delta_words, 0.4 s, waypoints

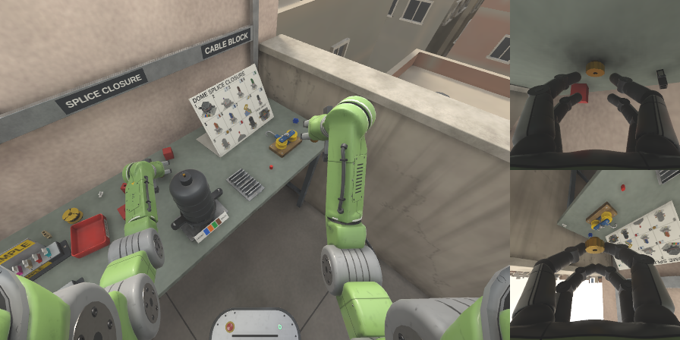R 192 464 515, 0 73 68, -100 0 0, 19, tips 19 -17 145, 18 18 146, -18 5 145, -18 -4 145. L -432 759 594, -17 73 66, -97 1 -26, 41, tips 18 29 147, 18 -29 147, -18 -29 147, -18 29 146. Base. Head 0 52. Camera 1599, 0 79 61, 100 0 0

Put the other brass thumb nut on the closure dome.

R right 1 up 1 near 1 tipaway 0 close 15t500523489i500464480m500469479r500531479 L right 1 down 8 near 1 tipaway 0 close 1t500500500i500500500m500499500r500500500 B499500500
